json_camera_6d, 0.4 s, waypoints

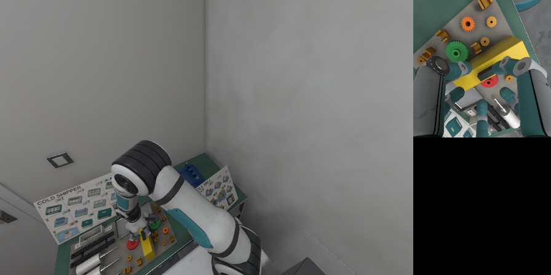R -344 491 748, -2 78 63, -81 36 -46, 59, tips 0 -37 147, 36 -11 146, 22 31 146, -22 30 147, -36 -12 147. Base. Camera 1033, 0 -80 -60
{"arm": {"position": [-0.344, 0.491, 0.748], "rotation": [0.585, 0.518, -0.624, -0.811, 0.357, -0.464], "gripper": 0.059, "thumb": [0.000, -0.037, 0.147], "index": [0.036, -0.011, 0.146], "middle": [0.022, 0.031, 0.146], "ring": [-0.022, 0.030, 0.147], "little": [-0.036, -0.012, 0.147]}, "base": [0.000, 0.000, 0.000]}

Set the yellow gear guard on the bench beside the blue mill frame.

{"arm": {"position": [-0.365, 0.530, 0.756], "rotation": [0.555, 0.576, -0.600, -0.830, 0.335, -0.446], "gripper": 0.059, "thumb": [0.000, -0.037, 0.147], "index": [0.036, -0.011, 0.146], "middle": [0.022, 0.031, 0.146], "ring": [-0.022, 0.031, 0.147], "little": [-0.036, -0.012, 0.147]}, "base": [0.000, 0.000, 0.000]}
